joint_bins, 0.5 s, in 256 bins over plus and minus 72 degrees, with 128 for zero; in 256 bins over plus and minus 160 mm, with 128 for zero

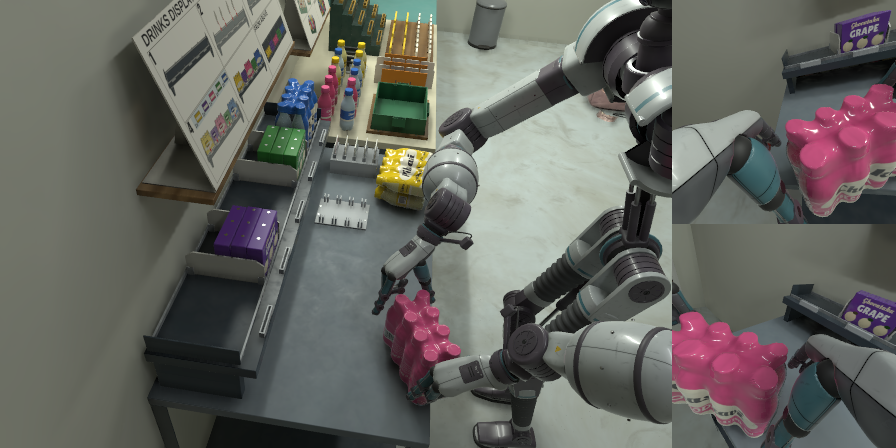R joints 55 17 -79 111 18 -69 69, 472 243 96, -13 25 -96, 91 42 -1, 85, tips 21 -13 152, 22 129 153, 8 54 93. L joints 88 99 -125 129 -1 -34 114, 379 460 94, 10 -25 -96, -92 -40 1, 83, tips 22 14 152, 22 -124 155, 8 -54 93. Torso joints 534. Base. Camera 562 1095 1089, 8 -74 -67, -99 -15 5

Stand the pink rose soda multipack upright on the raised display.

127 124 127 126 126 127 129 183 128 128 128 128 128 128 128 128 128 121 122 133 131 122 119 138 178 128 128 128 128 128 128 128 128 128 128 128 128 128
